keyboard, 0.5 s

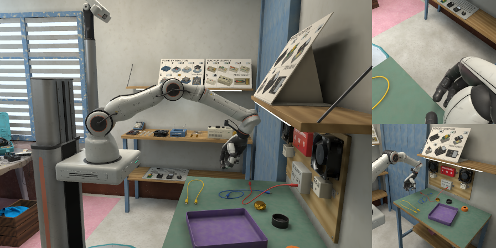R 208 458 1238, -24 88 -42, -24 36 90, 11, tips 25 44 155, 25 90 157, 9 62 105, -14 57 94, -31 55 85. Base. Camera 1297, 0 18 98, 100 -1 0

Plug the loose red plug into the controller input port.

> d27 r5 w22 i1 e29 l5
